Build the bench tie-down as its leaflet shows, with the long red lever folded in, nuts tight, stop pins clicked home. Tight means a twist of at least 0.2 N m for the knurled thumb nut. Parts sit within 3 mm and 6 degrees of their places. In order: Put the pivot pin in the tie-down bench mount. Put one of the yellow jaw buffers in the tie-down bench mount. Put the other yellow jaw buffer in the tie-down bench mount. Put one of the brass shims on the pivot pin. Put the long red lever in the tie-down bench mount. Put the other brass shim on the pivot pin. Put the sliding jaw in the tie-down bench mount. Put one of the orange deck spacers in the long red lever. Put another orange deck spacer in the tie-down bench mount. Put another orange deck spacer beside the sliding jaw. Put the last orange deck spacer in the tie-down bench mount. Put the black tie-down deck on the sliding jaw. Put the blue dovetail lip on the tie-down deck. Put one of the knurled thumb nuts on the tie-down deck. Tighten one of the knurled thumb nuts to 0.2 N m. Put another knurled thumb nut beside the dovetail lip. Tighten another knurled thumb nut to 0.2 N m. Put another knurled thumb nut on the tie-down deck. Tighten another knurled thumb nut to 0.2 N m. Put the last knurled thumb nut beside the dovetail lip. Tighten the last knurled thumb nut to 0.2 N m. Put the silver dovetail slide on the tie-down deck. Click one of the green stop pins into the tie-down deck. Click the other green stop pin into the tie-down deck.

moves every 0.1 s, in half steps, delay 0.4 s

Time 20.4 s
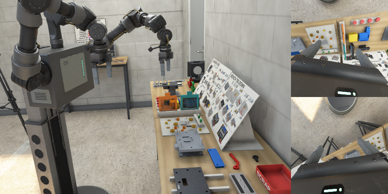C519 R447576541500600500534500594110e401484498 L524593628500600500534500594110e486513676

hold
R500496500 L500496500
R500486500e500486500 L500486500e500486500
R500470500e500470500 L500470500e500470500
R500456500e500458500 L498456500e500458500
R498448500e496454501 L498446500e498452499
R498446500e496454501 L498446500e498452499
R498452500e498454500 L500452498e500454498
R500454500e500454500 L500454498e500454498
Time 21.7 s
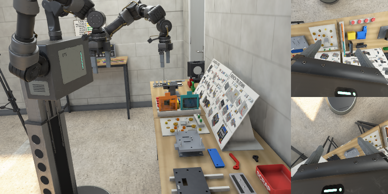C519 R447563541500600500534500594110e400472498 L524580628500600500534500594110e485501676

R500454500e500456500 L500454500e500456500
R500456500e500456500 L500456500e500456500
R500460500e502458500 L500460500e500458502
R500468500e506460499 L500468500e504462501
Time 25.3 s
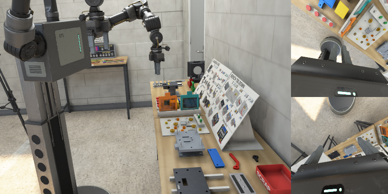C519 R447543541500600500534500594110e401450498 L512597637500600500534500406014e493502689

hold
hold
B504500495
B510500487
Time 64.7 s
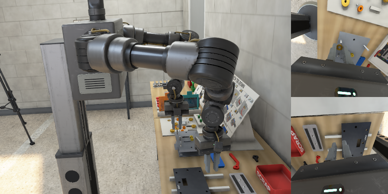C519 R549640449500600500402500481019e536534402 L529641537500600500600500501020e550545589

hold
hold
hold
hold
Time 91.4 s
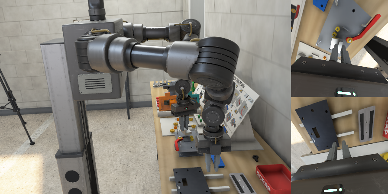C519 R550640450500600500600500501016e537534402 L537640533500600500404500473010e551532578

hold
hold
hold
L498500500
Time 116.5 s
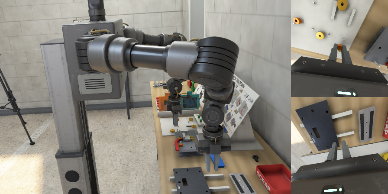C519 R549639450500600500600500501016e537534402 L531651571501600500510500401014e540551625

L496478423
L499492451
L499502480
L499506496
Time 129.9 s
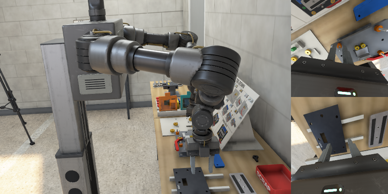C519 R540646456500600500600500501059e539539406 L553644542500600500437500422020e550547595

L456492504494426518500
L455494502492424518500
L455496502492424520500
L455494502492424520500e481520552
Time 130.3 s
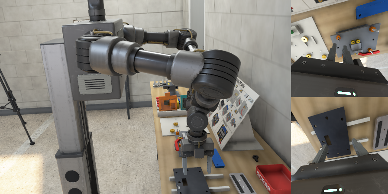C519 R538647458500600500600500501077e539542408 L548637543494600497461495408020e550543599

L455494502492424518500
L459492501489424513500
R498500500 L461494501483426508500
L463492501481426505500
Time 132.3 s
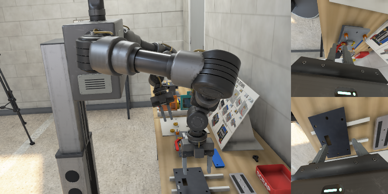C519 R538647458500600500600500501077e539542408 L520632545522586453597476501020e526567638

R500536498
R500534500
R500528500
R498520500
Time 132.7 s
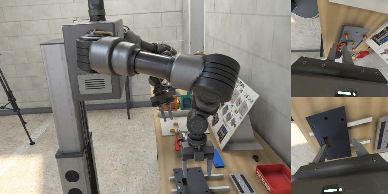C519 R538651458500600500600500501077e539545408 L520632545522586453597476501020e526567638

hold
hold
hold
R500500500500500500460
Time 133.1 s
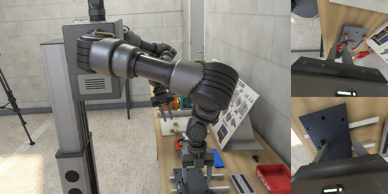C519 R538658458500600500600500501077e539550409 L520632545522586453597476501020e526567638

R500500500500500500460
R500500500500500500460
R500500500500500500490
R500500500500500500490
R500500500500500500490
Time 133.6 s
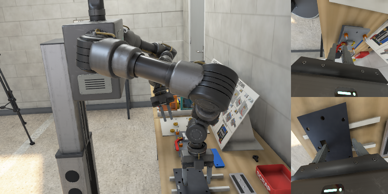C519 R538658458500600500600500501074e538551409 L520632545522586453597476501020e526567638

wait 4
R500484510
R502466524
R508450552
R511444573
R511444590
R512446592
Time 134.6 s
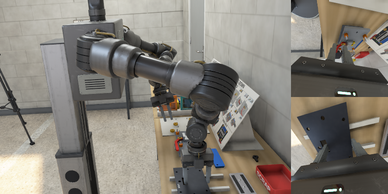C519 R538657459500600500600500501072e539550409 L520632545522586453597476501020e526567638

R512450592
R512456592
R512468596
R511480598
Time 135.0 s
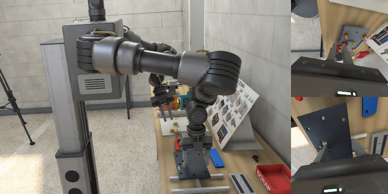C519 R540646474500600500600500501072e545545420 L520632545522586453597476501020e526567638

R512490602
R514496603
R512498604
R511498600
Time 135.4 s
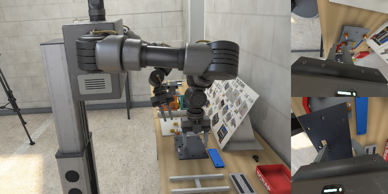C519 R542639492500600500600500501072e550540438 L520632545522586453597476501020e526567638

R511496590
R509498574
R507500548
R502502524
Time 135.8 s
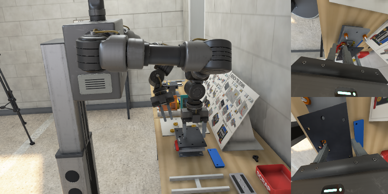C519 R545638513500600500600500501072e551541457 L520632545522586453597476501020e526567637

hold
R500500500
hold
hold
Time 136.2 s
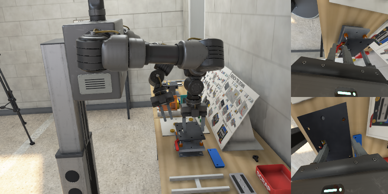C519 R547639526500600500600500501072e550542471 L520632545522586453597476501020e526567637

hold
R500500498
R500504498
R498508499
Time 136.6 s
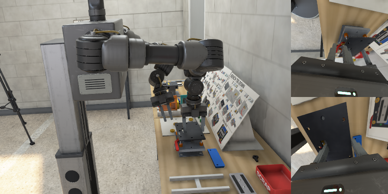C519 R547639526500600500600500501072e549542472 L520632545522586453597476501020e526567638

R498508500
R498508500
R500510500
R500510500
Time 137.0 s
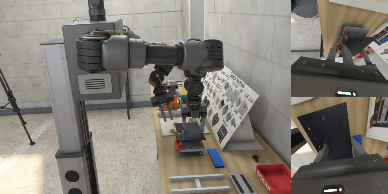C519 R547640526500600500600500501072e549543472 L520632545522586453597476501020e526567638

hold
hold
hold
L499514478496502499479
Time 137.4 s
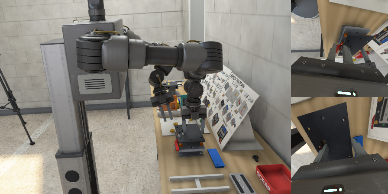C519 R547642526500600500600500501072e549544473 L520632545522586453597476501020e526567638

L501528454491502498500
L502542432485504497500
L504546423483504496500
L507544435485504495500
L512532456488502495500
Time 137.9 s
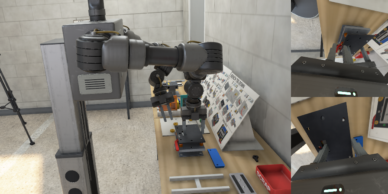C519 R547642526500600500600500501072e549545473 L520633543522585452597475501018e526569637

L517518477
L519508491
R498498500 L518502498
R496498501 L516502498
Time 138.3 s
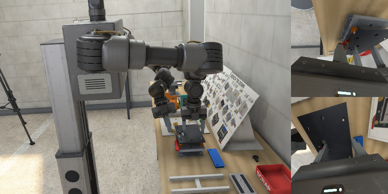C519 R547642526500600500600500501072e549545473 L521641530522580444597474501000e517585634

R494498499 L514500499
R492498500 L512498499
hold
hold
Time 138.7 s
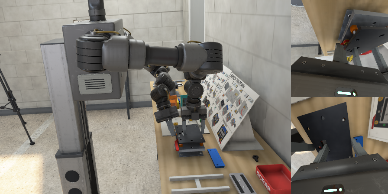C519 R547642526500600500600500501072e549545473 L524644527523578442596472501000e515588633

hold
hold
hold
hold
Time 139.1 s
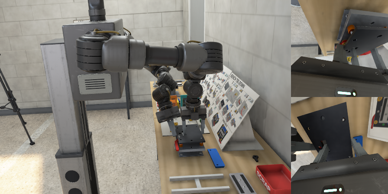C519 R547642526501600500600499500072e549544473 L525644527522578442596473500000e516587633

hold
R490498502500498508500
R490496502499498515500
R490496502500500518500 L511502502
R490496502501500520509
R492498500501500522500 L510508500
R492500500499500523500 L510510500
R490508500499498521500 L510510500
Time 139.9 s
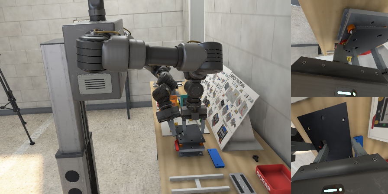C519 R547642526499600500600501501072e549545473 L525644527522578441596473500000e516587633

R490510502500498516500 L511508502
R490510502501500514500 L511508502
R492508500501500512500 L510506500
R492506500 L510506500
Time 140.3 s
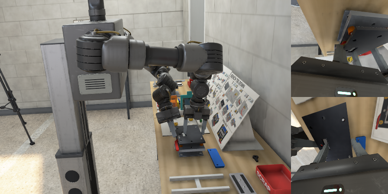C519 R547642526487599500599513500072e549545473 L525646527522578441596473500000e515588633

R490506500 L510504500
hold
hold
hold
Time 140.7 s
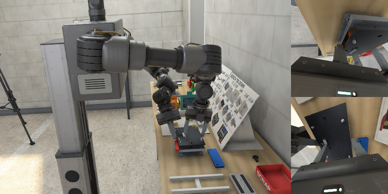C519 R547644526479598500598521501072e548547474 L525648527522578441596473500000e514589633

R492500502499500504508 L502498500
R496498501 L492496500
R500490500 L479494499
R505482497 L470490503502500500500e499498502
R513478487500500498500 L478482520509502504500e529472499
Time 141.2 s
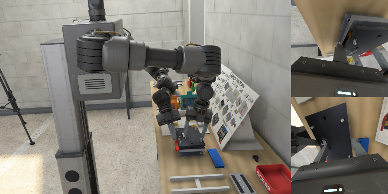C519 R547644526478598500598522501072e548547474 L525648527522578441596473500000e513589633

R520482471501500494500 L496474544520502508500e566438493
R538496442501500487500 L508476578534504513500e594402482
R552508418502500483500 L515486605547506516500
R561514401502500481500 L518504621554506518500
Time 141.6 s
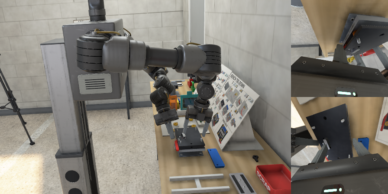C519 R547643526477597499597523501080e548546475 L522647527523578442596473501000e512590633

R560516399499500480500 L519520625556506518500
R551530414500500482500 L516536618552506519500e536450477
R543544430500500484500 L511544606547506516500e533458476
R530546452500500490500 L509538580536504512500e525472477
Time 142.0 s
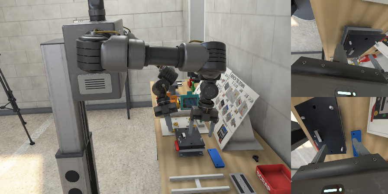C519 R554641516484599500599516501080e551543465 L522643541516589457598480493000e527574631

R519534469501500494500 L508526552522502507500e515484484
R509518486 L504512526512500505500
R501506496500500498500
L499500502502500500500
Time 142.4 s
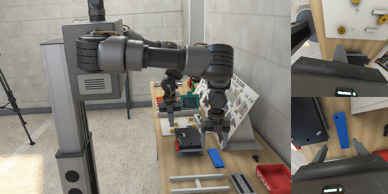C519 R564647499497600500600503501080e551545450 L525649563504599489599495485000e535562628

hold
hold
hold
R500508498500500500466
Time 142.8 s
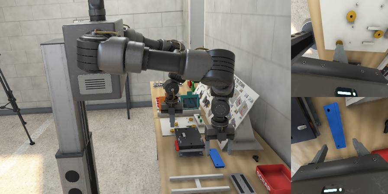C519 R567652494500600500600500501080e550547447 L526652570500600500599500484000e537560626

R500516498
R500526498
R500528498
R498532499
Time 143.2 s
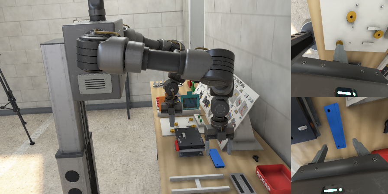C519 R567652495500600500600500501080e550547447 L526652570500600500599500484000e537560625

R500532500
R500526502
R500516500
R500508500
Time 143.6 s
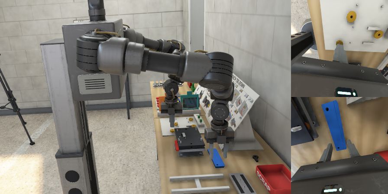C519 R567656494500600500600500501046e550550448 L526652570500600500599500484000e537560625

R500502500
hold
hold
R500500500500500500460
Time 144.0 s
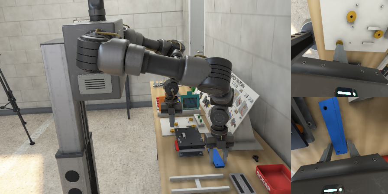C519 R567661494500600500600500501046e549554449 L526652570500600500599500484000e537560625

R500500500500500500460
R500500500500500500460
R500500500500500500490
R500500500500500500490
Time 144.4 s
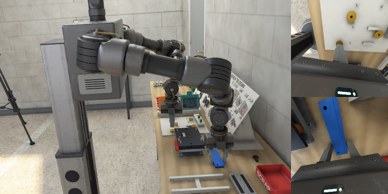C519 R567662494500600500600500501046e549554450 L526652570500600500599500484000e537560625

R500500500500500500490
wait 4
R499478502500506500500 L500500500500500500531
R496454507500518500500e507468494
R492428518500540500500e509456494
R487418530500560500500
R486424534500572500500
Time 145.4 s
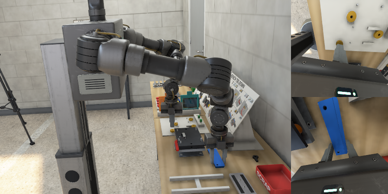C519 R567661494500600500600500501040e549554450 L526652570500600500599500484000e537560625

R486440534500576500500 L500498500
R486460534500576502500
R486470534500574502500
R486480534500574500500e502492524
